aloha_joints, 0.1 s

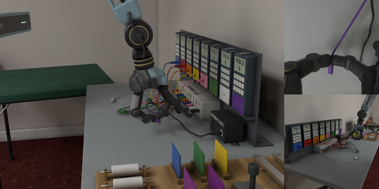R joints 34 57 18 105 -32 14 -16, 698 -198 50, 17 6 -98, 91 36 18, 0, tips 0 -11 158, 30 95 176, 0 9 160, -30 103 174. Torso joints 629. Base. Camera 703 -1194 411, -4 96 -27, 100 4 -3
[0.599, 0.988, 0.314, 1.840, -0.562, 0.244, -0.276, 0.00, 0.000, -0.011, 0.158, 0.030, 0.095, 0.176, 0.000, 0.009, 0.160, -0.030, 0.103, 0.174, 0.629, 0.000, 0.000, 0.000]

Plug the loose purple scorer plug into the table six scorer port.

[0.764, 1.046, 0.467, 1.738, -0.604, 0.376, -0.570, 0.00, 0.000, 0.007, 0.145, 0.030, 0.095, 0.176, 0.000, -0.022, 0.137, -0.030, 0.109, 0.170, 0.629, 0.000, 0.000, 0.000]
